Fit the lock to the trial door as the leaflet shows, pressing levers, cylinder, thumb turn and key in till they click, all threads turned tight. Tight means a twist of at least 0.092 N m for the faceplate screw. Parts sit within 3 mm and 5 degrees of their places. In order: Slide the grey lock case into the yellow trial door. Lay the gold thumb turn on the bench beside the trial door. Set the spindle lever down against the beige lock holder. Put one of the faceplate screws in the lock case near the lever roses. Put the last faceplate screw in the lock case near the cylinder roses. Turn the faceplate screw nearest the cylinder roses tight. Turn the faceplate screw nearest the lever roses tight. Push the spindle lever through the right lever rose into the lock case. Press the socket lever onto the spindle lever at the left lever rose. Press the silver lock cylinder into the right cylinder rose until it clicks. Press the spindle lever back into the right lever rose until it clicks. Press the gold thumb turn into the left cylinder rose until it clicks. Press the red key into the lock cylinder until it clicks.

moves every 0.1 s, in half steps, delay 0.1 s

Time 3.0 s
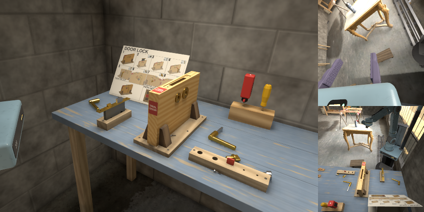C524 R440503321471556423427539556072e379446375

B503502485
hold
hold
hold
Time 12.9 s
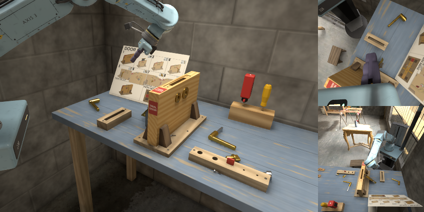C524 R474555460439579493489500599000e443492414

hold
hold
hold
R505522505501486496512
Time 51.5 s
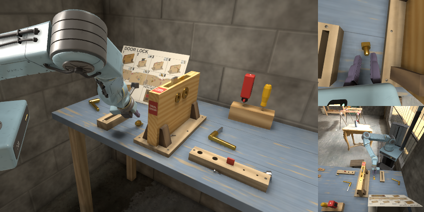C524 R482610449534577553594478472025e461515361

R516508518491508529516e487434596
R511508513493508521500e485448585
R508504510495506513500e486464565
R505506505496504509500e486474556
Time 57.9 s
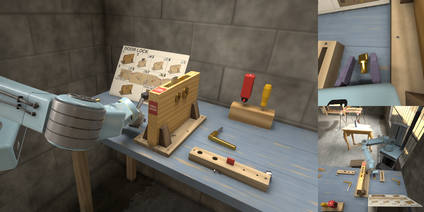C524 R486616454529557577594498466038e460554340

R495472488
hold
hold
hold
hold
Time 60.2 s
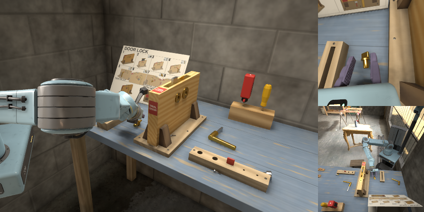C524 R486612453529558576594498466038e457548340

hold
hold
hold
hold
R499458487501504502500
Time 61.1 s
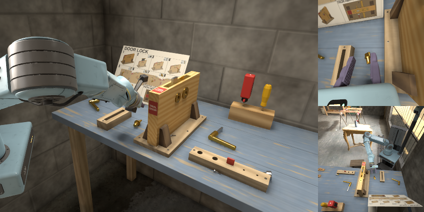C524 R486594447531557576592501462038e450531338

R513414470501508504500
R522418470501508504500
R529418466501508502500
R537418466503508503500e426410558
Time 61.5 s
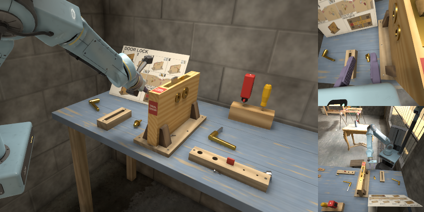C524 R490575440534557575590505456038e434504344

R548418462503510503500e440434553
R564422458503510503500e457456547
R576436459503510503500e485480535
R588454460501512502500e513502522
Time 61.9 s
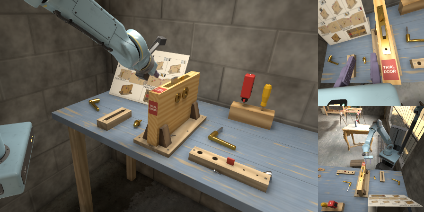C524 R501557431537556574586508450038e421488356

R597474464502512500500e536520513
R602496470504510499500
R603518476502510499500
R601536484503508497500
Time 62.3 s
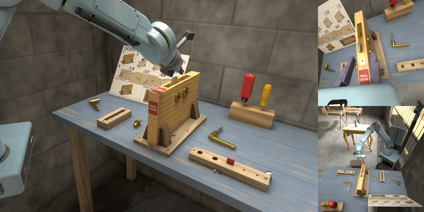C524 R525554423543555571582509443038e431495361

R594552494503508497500
R587566499501508496500
R579576507501506496500
R571584511501504496500
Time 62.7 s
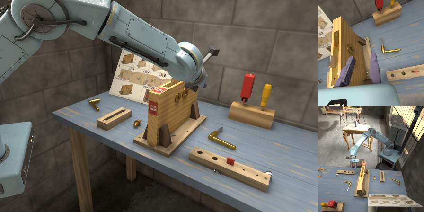C524 R542565422547554570579508440038e443506363

R562590515501504494500
R554592522
R549596526501502496500
R542600529501502496500
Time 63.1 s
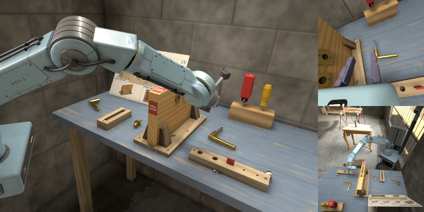C524 R556587427550552569578506438038e458529368

R536602529501504494500
R529602532
R524602535501502496500
R518584529e518584519
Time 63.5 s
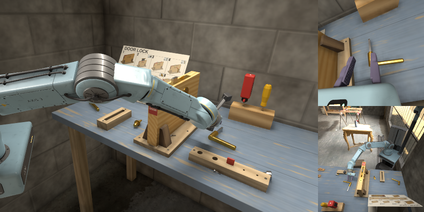C524 R563609434553550568577504437038e465550373

R507542514
R501510502500500498500
hold
hold
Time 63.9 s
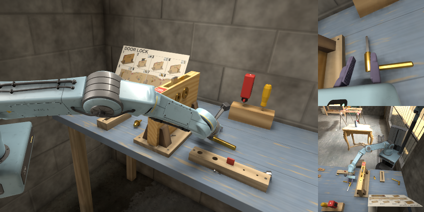C524 R564615435553550568577504437038e466556374

hold
R506526508498500500500
R513550514496502501500
R511548515
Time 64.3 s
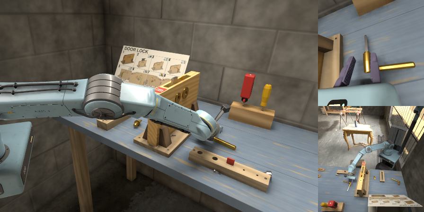C524 R565620437553551567577503437038e467561378

R506524508
R501510504
R499506504
hold
R497504503500500500462
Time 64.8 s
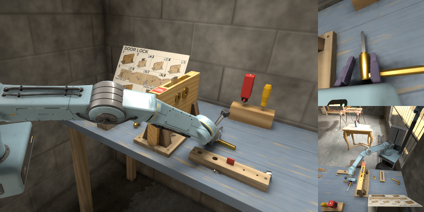C524 R566623438554551567577502436038e467564380

hold
hold
hold
hold
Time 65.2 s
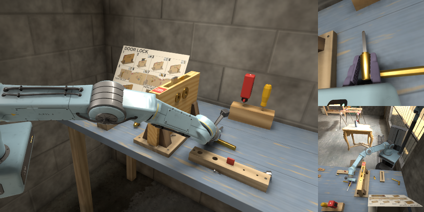C524 R566623438554551567577502436024e467564380

hold
hold
hold
R500464500
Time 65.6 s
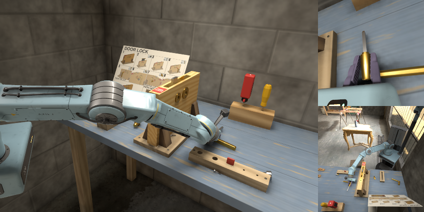C524 R566623439554551567577502436023e467564380

R500432500
R499440498
R498480500
hold
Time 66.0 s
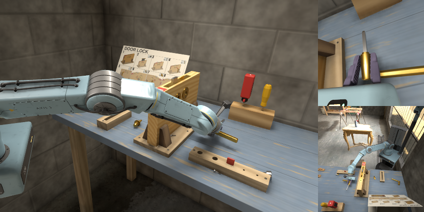C524 R565613438554551567577502436023e466556379

hold
hold
hold
hold
R500498498498498500500
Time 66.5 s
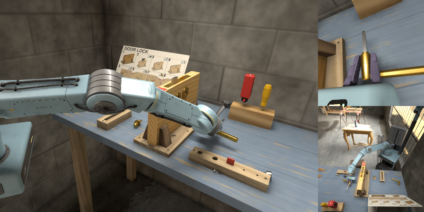C524 R566613439554551567577503436023e466556379

hold
R498498500496496499500
R498498500494494501500
R499496498494494501500e501502502
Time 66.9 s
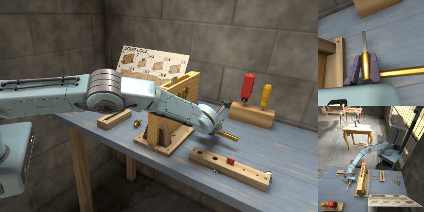C524 R565613438552553567579501439023e466556380

R499496498492492500500
R498498493490490500500
R497496495486488499500e501502506
R498496493484488498500
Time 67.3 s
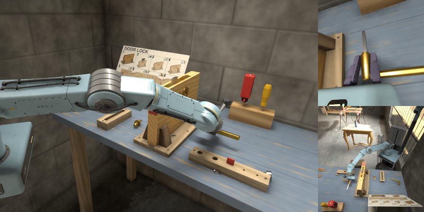C524 R565613437548557567582497443023e466556381

R499496489482486498500
R499494489482486498500e500506508
R499494485481484495500e503512503
R500494484477484494500e504510509
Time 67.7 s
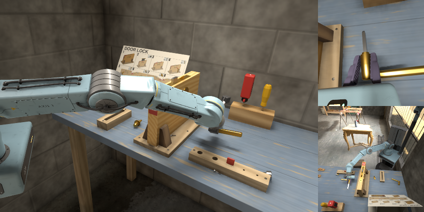C524 R565612435542565563588488453023e466557383

R502494482473482493500e499514514
R503494480471482491500e502514517
R504496476469482490500e501512515
R507492473468482488500e501512515
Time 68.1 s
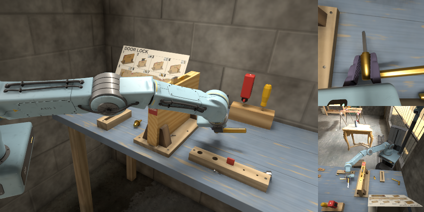C524 R565611431538575554592475470023e466560385

R510490469466480486500e500514518
R511492466465480483500e501504513
R511488464464480481500e501488502
R514484458462482480500e497480489
